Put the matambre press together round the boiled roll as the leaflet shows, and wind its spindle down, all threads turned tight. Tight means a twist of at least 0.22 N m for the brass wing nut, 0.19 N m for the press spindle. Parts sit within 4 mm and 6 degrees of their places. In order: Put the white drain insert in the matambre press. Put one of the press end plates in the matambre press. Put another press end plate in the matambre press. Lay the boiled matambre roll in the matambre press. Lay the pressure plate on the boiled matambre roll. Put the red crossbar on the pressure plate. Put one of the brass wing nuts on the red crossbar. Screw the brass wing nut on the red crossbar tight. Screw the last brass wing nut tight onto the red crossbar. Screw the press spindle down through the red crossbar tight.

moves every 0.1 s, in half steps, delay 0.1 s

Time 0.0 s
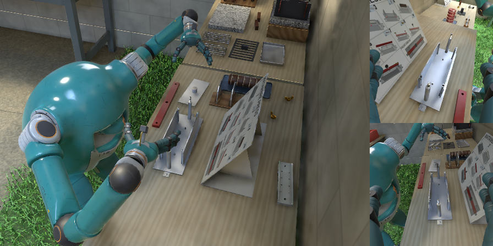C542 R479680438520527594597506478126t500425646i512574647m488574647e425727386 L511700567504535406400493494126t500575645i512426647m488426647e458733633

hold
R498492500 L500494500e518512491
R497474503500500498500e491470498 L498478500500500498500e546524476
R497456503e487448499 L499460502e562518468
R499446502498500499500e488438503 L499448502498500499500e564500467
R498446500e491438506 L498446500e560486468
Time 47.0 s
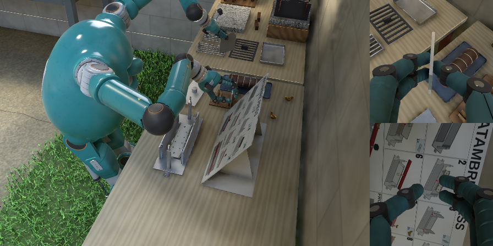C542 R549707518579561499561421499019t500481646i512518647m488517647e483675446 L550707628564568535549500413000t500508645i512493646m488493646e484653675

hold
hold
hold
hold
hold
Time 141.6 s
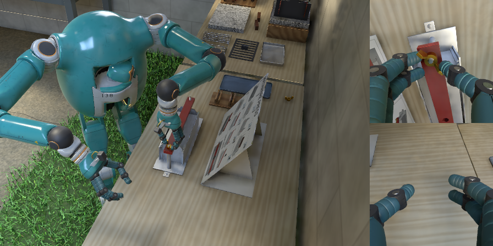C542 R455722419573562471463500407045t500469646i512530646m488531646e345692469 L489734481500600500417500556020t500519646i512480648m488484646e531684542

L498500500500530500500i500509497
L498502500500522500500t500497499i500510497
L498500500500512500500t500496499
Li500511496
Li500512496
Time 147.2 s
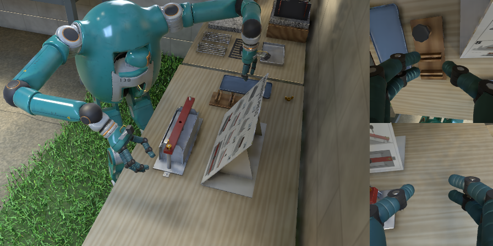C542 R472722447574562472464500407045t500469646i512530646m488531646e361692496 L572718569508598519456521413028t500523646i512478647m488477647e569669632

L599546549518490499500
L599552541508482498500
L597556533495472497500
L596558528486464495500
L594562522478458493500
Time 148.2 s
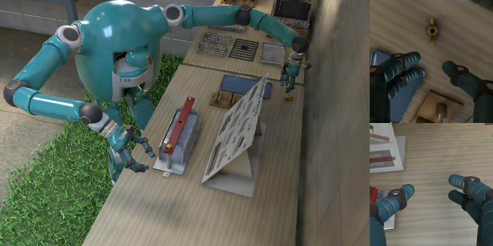C542 R472722447574562472464500407045t500469646i512530646m488531646e361692496 L625749587498600506515507401028t500523646i512478647m488477647e571683633

L527520501491486496500
hold
hold
hold
hold
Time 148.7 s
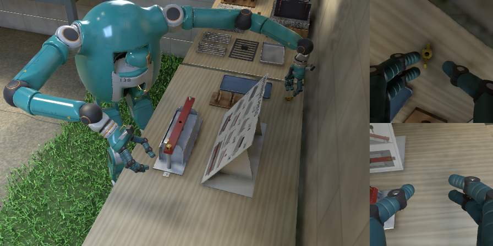C542 R472722447574562472464500407045t500469646i512530646m488531646e361692496 L630753588499600500524500403028t500523646i512478647m488477647e571685632

hold
L500500498
hold
L500500498
L500500498
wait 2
L499514504498508500500
L500528506498514500500
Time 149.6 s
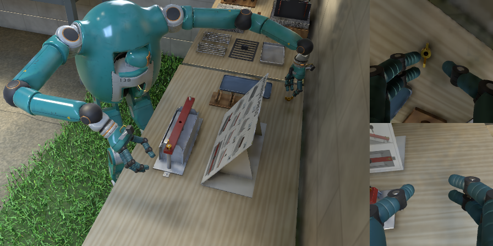C542 R472722447574562472464500407045t500469646i512530646m488531646e361692496 L630753587500600500524500403028t500523646i512478647m488477647e571685631

L500536506500514500500
L499538504500512500500
L499538502
L500534500
L500522500
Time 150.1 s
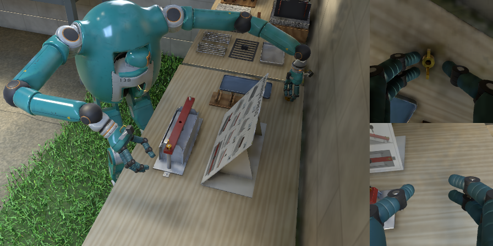C542 R472722447574562472464500407045t500469646i512530646m488531646e361692496 L630762589499600499514500401028t500523646i512478647m488477647e571689632

hold
hold
hold
L500502500t500491500i500509500m500509500
L500500500t500498499i500502499m500502499
Lt500494498i500506498m500506498
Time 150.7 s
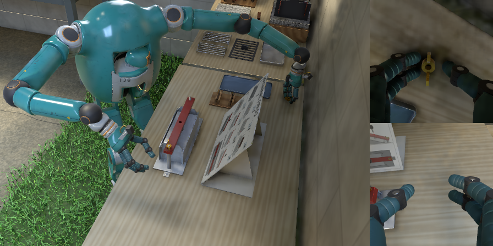C542 R471722447574562472464500407045t500469646i512530646m488531646e361692496 L630765589499600500514500401021t500519646i512482647m488481647e571690631

Lt500490496i500508497m500509497
Lt500489497i500509498m500509498
Lt500501502i500500502m500500502
Lt500503501i500498501m500498501
Lt500498499i500501499m500502499
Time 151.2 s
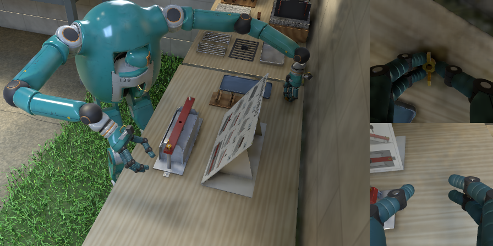C542 R472722447574561472464500407045t500469646i512530646m488531646e361692496 L630765589499600499514499401011t500515645i512486646m488485646e571690632

Lt500493497i500505498m500505498
Lt500491497i500507498m500508498
hold
hold
Li500506498
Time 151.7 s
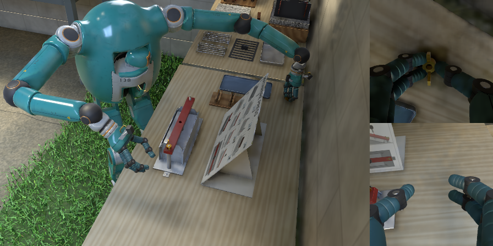C542 R472722447574561472464500407045t500469646i512530646m488531646e361692496 L630765589499600499514500401008t500513644i512488646m488487646e571690632

Lt500492497
L500488500501500498500
L498466500
L486444495509500494500
L466434486519498485500
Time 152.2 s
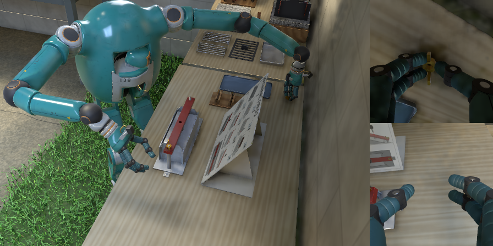C542 R472722447574562472464500407045t500469646i512530646m488531646e361692496 L629760589501600501514501401008t500513644i512488646m488487646e571686634

L447428478529498476500
L434420473538498470500e496452501
L423418472538502470500
L412422471531508478500
L405432474526516487500
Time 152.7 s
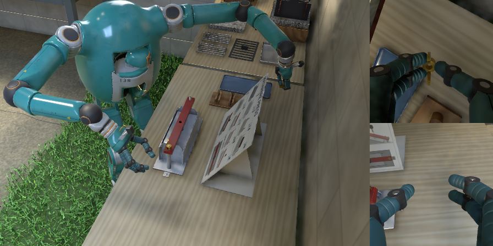C542 R472722447573562472464500407045t500469646i512530646m488531646e361692495 L615741584522594527516524404008t500513644i512488646m488487646e570676635

L399444476518524499500
L395452477513532509500
L392460480506538517500
L387468479499538521500i500506498m500507497
L389472476493532520500
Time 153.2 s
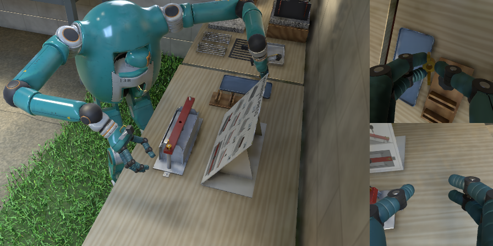C542 R472722447574562472464500407045t500469646i512530646m488531646e361692495 L588726578532589533492537407008t500513644i512488646m488487646e570671634

L387476471485526516500e498484499
L390482464474516513500e497486497
L390488457466506511500e500492498
L391494451456494507500e500496492
L394498446454486507500
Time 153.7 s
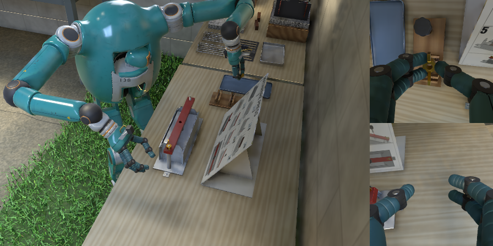C542 R472722447574562472464500407045t500469646i512530646m488531646e361692495 L558720569527596510470518406008t500513644i512488646m488487646e569668634

L392504449459484510500
L393516453472484513500
L397520460488486517500
L401526467504490524500e492524411
L405532474515494527500
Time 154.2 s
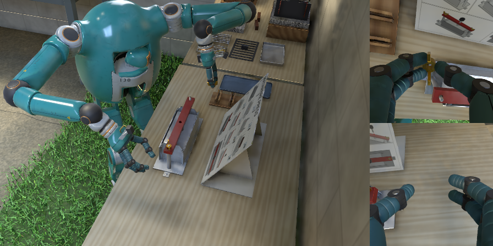C542 R472722447574562472464500407045t500469646i512530646m488531646e361692496 L529722556519597485484488402008t500513644i512488646m488487646e569672619

L418528479518496524500
L439522487517498520500
L461514491512498514500
L483508498
hold
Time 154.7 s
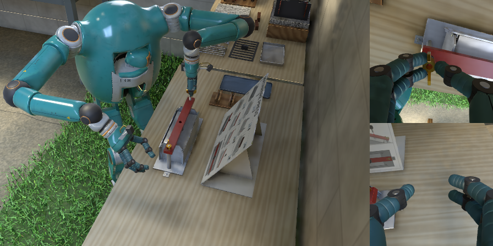C542 R472722447574562472464500407045t500469646i512530646m488531646e361692495 L510729552501600499490499400008t500513644i512488646m488487646e565678601

hold
hold
L501508498
L501516496
L501518496
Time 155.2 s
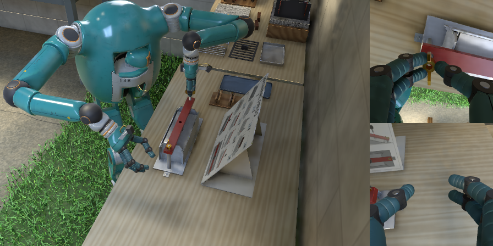C542 R472722447574561472464500407045t500469646i512530646m488531646e361692495 L509730552500600499490500400008t500513644i512488646m488487646e565680600

L500516498
L500516500
L500514500
L500508500
hold
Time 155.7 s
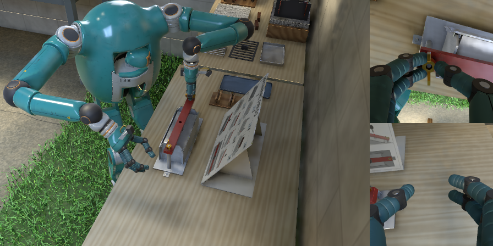C542 R472722447574562472464500407045t500469646i512530646m488531646e361692495 L509734552500600499490499400008t500513644i512488646m488487646e565682601

hold
L498504499502546500500
L496504501502594500500
L496504501502610500500
L498504500501612498500
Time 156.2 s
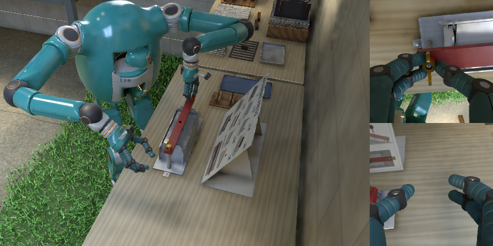C542 R472722447574562472464500407045t500469646i512530646m488531646e361692495 L509734552500600500440499420008t500512644i512488646m488487645e565683600

L499504502501612498500e500500502
L499504502502612500500
L499504502502610500500
L500504502501612498500
L500504502501612498500
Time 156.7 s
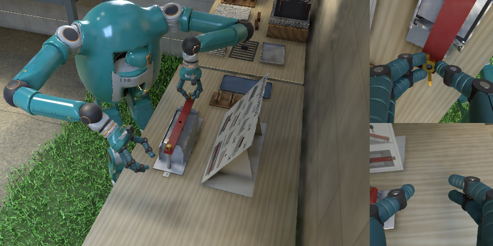C542 R472722447574562472464500407045t500469646i512530646m488531646e361692496 L509734552499600499400499500008t500513644i512488646m488488645e565683601

L500504502502606500500
L500504502502566500500
hold
L500504500
hold
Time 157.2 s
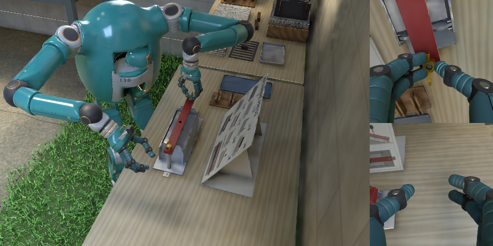C542 R472722447574562472464500407045t500469646i512530646m488531646e361692496 L509734553499600500418500557008t500513644i512488646m488487645e566684601

L502504500t500494498i500506498m500504499
L505498497t500498499i500502499m500502499
L509494494t500501500i500499500m500499500
L513494495t500501500i500497500m500498500
L516494496t500501499i500495500m500496500
L515496500t500501499i500495500m500495500
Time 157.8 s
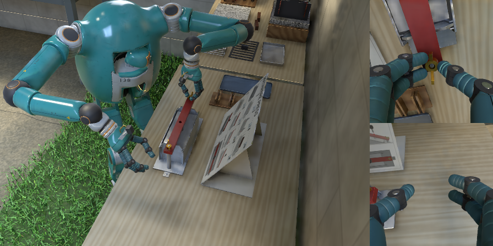C542 R471722447574561472464500407045t500469646i512530646m488531646e361692496 L510733552499600500418499557015t500519646i512486646m488486645e566684602

L513496503t500509499i500488501m500488501
L511496503t500510499i500489501m500488501
L509496504t500510500i500491501
L506496507t500504500
L510498506t500500501
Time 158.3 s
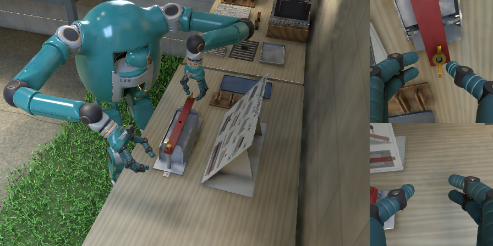C542 R472722447574561472464500407045t500469646i512530646m488531646e361692495 L513732553499600500418500557038t500529645i512474646m488474646e567683604

L527500501500494500500
L544500493500486500500
L539500476500482500500
L527500458500482498500t500497499
L498500453500484498500t500496499e488498462
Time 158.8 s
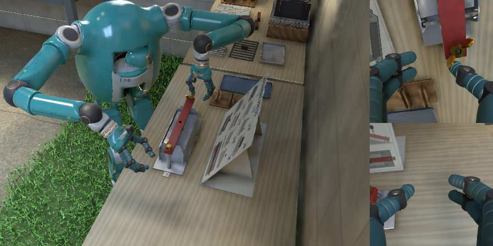C542 R472722448574561472464500407045t500469646i512530646m488531646e361692496 L520732551499600500413499550042t500532646i512473647m488473646e568682608

L473500459500484500500t500496499
L454500483500482500500t500497500
L448502507498482500500
L458502531498482500500t500502501
L477502547500484500500t500504501
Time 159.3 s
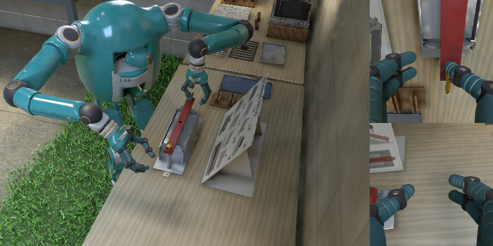C542 R472722447574562472464500407045t500469646i512530646m488531646e361692496 L512732545500600500406500533035t500525645i512472647m488473646e565683598

L503502553500484500500t500505501
L527500549500482502500
L545500530500484502500t500503500
L553500507500484500500
L545502481500482500500
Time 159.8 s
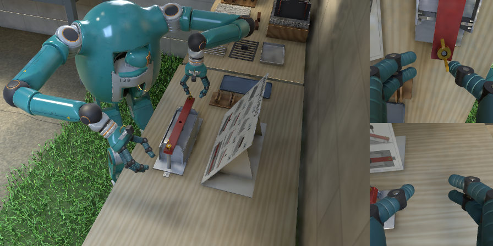C542 R471722447574561472464500407045t500469646i512530646m488531646e361692496 L515732556499600499402500519042t500531646i512472647m488473646e568681609

L530500462500482500500t500497499
L505500453500484500500t500496499
L479500456500484498500t500495499
L456500474500482500500t500498500
L448500497500482500500
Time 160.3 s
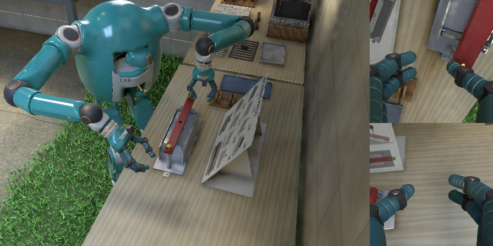C542 R472722447573562472464500407045t500469646i512530646m488531646e361692496 L519732547500600500400500502037t500527645i512472647m488473646e566683603

L452500524498484500500t500502501
L468502543498484500500t500503501e503492512
L495502553500482500500t500504501e513486536
L519502551500482500500
L538502536500484502500
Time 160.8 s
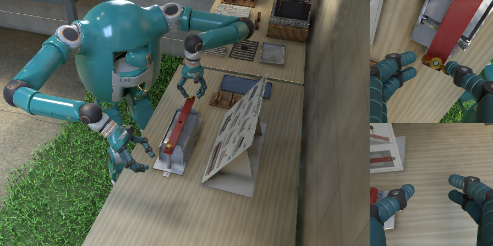C542 R472722447574561472464500407045t500469646i512530646m488531646e361692496 L511732554500600499401500487039t500529645i512472647m488473646e567681604

L551498514500484500500
L546500486502484500500
L534500465500482500500t500496500
L509500454500482500500
L484500452500482500500t500497500
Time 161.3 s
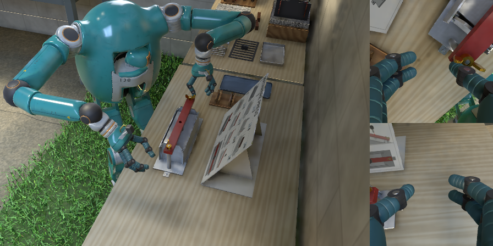C542 R472722448574561472464500407045t500469646i512530646m488531646e361692495 L522732554500600500405500469040t500530646i512472647m488473646e569681611

L461500469500484500500
L448502490498484500500t500501500
L449502517498484500500
L460500539500482500500t500503500
L486500551500482500500t500503500
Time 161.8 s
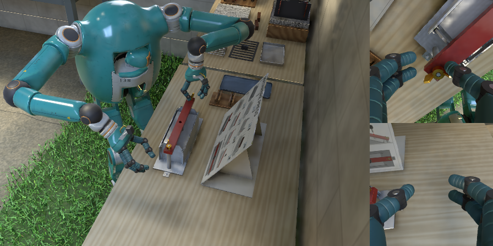C542 R472722447574562472464500407045t500469646i512530646m488531646e361692495 L511733552500600500411500455037t500527645i512472647m488473646e566682603

L509500553500484500500t500503500
L533502541500484500500
L547502521500484500500
L548502494500482500500t500497499
L540500469500482500500t500495499e499494502
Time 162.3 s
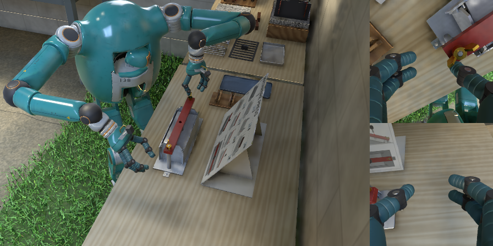C542 R471722447574561472464500407045t500469646i512530646m488531646e361692496 L516733562500600499418500442043t500533646i512472647m488473646e569680614

L517500454500482500500t500495499
L489500449500484500500
L466500461500484500500
L450500482500482500500t500502501
L449500511500482500500t500503501
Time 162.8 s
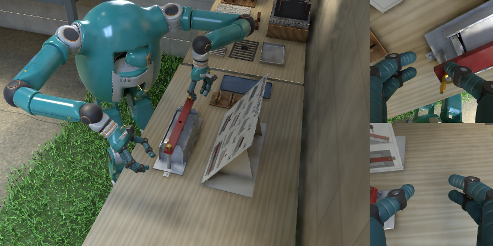C542 R472722447573562472464500407045t500469646i512530646m488531646e361692496 L517733552500600500429500430036t500526644i512472647m488473646e567681607

L456502530498484500500
L473502525t500503501
L492500508500498500500t500501501i500504500m500504501
L500502490t500496499i500503499m500502500
L501504479t500485496i500510498m500509498
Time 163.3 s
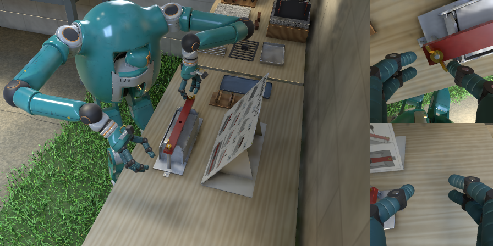C542 R472722447574561472464500407045t500469646i512530646m488531646e361692496 L508733556500600499437499422040t500530646i512473647m488473647e566682602

L502502483t500475491i500518494m500517494
Lt500475490i500520494m500519494
Lt500509504i500496502m500495502
Lt500514507i500492503m500494504
Lt500507505i500498502m500495503
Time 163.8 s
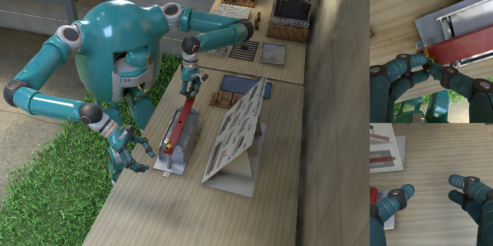C542 R472722447574562472464500407045t500469646i512530646m488531646e361692496 L509733553500600500437500422002t500507639i512486644m488489643e565682601

Lt500487496i500511497m500509498
Lt500499501i500502501m500501501
Lt500496499i500504499m500504499
Lt500507503i500498502m500496502
Li500498501m500497501
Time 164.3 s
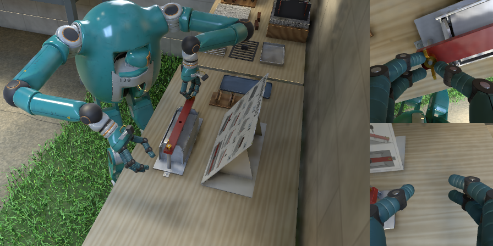C542 R472722447574562472464500407045t500469646i512530646m488531646e361692496 L508733553500600500437500422009t500513644i512485646m488487645e565682600

hold
hold
L500500502502530500500
L500500502502560500500
L500500502500570500500
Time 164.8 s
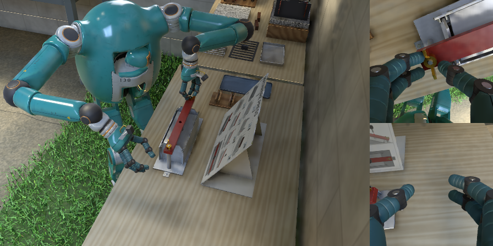C542 R472722447574562472464500407045t500469646i512530646m488531646e361692496 L508733553500600500425500433017t500517646i512483647m488484646e565683600

L502500501500570500500i500501499
L502500501500568498500e501496504
L502500500501564498500i500503499
L502500500502564500500
L502500500500560500500i500504499
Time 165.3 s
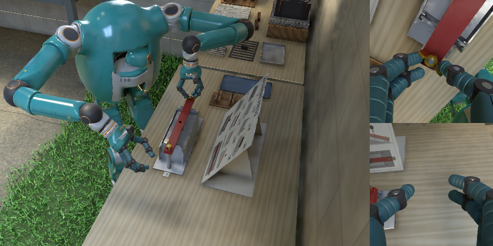C542 R472722447574561472464500407045t500469646i512530646m488531646e361692496 L509733554500600500401500484018t500518646i512481647m488484646e566683601

L502500500500556500500
L501500498500556500500t500499499i500505499
L501500498500552498500
L500500498500548498500i500506498
L500500498502544500500i500506498
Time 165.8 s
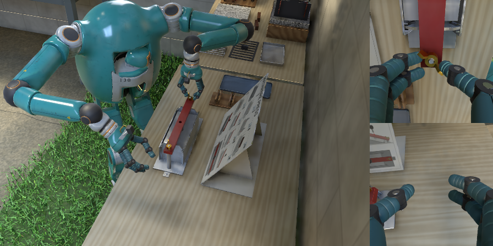C542 R472722447574562472464500407045t500469646i512530646m488531646e361692496 L510733554500600500407500536019t500519646i512481647m488484646e566684602

L500500498502540500500t500497499i500507498
L500500500500534500500
L498500500500528500500t500496499i500508498
L498500500500516500500
Lt500495499i500509497
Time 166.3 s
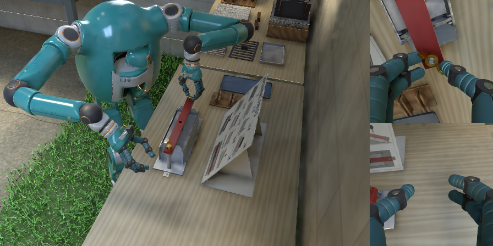C542 R472722447574562472464500407045t500469646i512530646m488531646e361692496 L510733553500600500424500564020t500520646i512481647m488484646e566684602

Li500510497
Lt500494498
Lt500497498i500508497m500497500
L498500500500492500500
L498500500500482500500t500500499i500506497m500495500
L498494500500480500500i500505497
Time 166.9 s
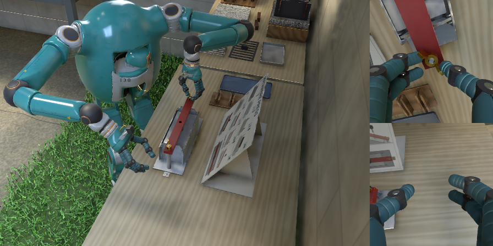C542 R472722447574562472464500407045t500469646i512530646m488531646e361692496 L510733553500600500421500562021t500519645i512481647m488481646e566684602

L498486500500482502500t500503499i500502497m500496500
L502468501499490504500t500510499i500495498m500492500
L514452505496494507500t500506500i500497499m500497500
L542448520487490522500t500511501i500487501m500491500e525464601
L573456535479482532500t500505501i500491502m500495500
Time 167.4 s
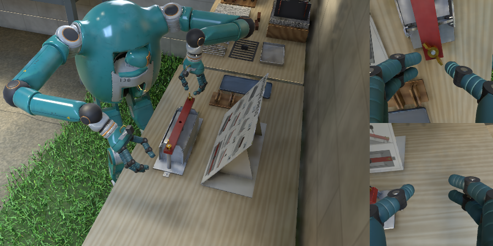C542 R471722447574561472464500407045t500469646i512530646m488531646e361692496 L514724555492600495414495550036t500528645i512477645m488473647e569679612

L593480549482466519500t500508501i500488502m500492500
L596504554489450499500
L589524552501440479500
L582536547509436469500
L579542544512434464500
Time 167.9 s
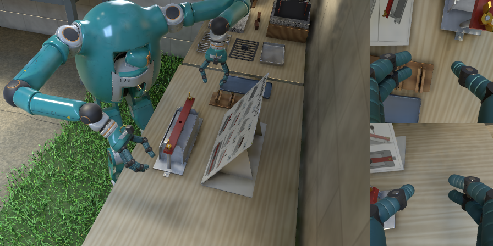C542 R471722448574561472464500407045t500469646i512530646m488531646e361692496 L536725567499599485401500512052t500536646i512466647m488466647e568670643

L579544542514432464500
L583542535514426472500
L591536527510420481500
L599524516501416496500
L598512504492416510500
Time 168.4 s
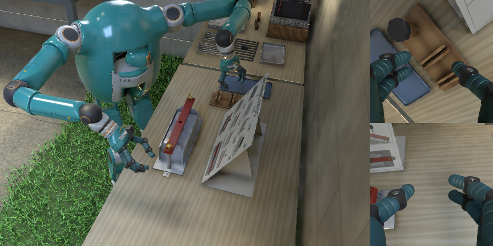C542 R471722447574562472464500407045t500469646i512530646m488531646e361692496 L560736577526596507419526448053t500536646i512465647m488466647e569672643

L593502493483422523500
L583494487478432526500
L565492490481446521500
L545494491485460516500
L523498494492480508500
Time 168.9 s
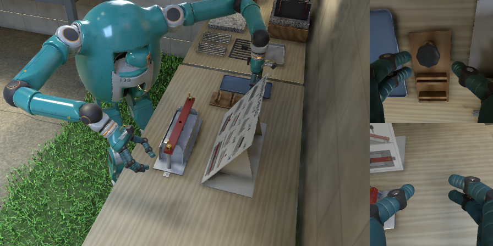C542 R472722447574561472464500407045t500469646i512530646m488531646e361692496 L582735574501600501468501405053t500536646i512465647m488466647e568672647

hold
L500500500
hold
L499502502
L488514509500496500500
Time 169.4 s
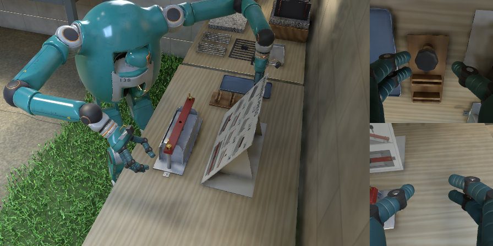C542 R472722447574562472464500407045t500469646i512530646m488531646e361692496 L583735574500600500470500405053t500536646i512465647m488466647e568672647

L477526516500494498500
L483536513
L493542504
L500544498e503510495
L501540498e502506493
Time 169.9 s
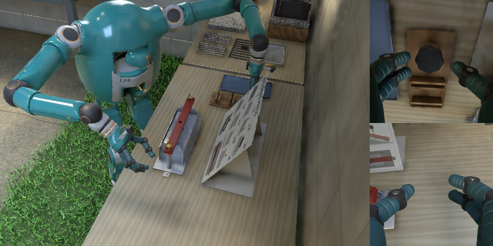C542 R472722447574561472464500407045t500469646i512530646m488531646e361692496 L580744576501600500473500404053t500536646i512465647m488466647e567672649

L502522500
hold
L500500500
hold
hold
